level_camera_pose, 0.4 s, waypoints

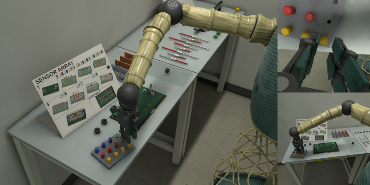R -31 971 877, 0 100 0, 69 0 72, 24. Camera 1058, 1 64 77, 100 -1 0
R492743469500600500569500572024

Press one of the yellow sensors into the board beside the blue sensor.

R492747469500600499569500572024
